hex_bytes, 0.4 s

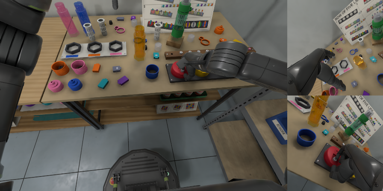R 183 393 345, -1 100 8, -10 -8 99, 11, tips 17 28 107, 18 65 105, 6 44 74, -10 40 66, -22 39 59. L -82 155 439, 0 100 0, 10 0 -99, 96, tips 15 12 123, 21 -106 124, 4 -106 125, -13 -107 122, -28 -104 102. Base. Camera 1232, 2 86 50, 100 -2 0

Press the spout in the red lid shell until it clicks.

7D38C571B800800800E038008008007FA80081B8008008008008008008008008008017FB803800800800000800800800800800800800800800800800800800800800800800800
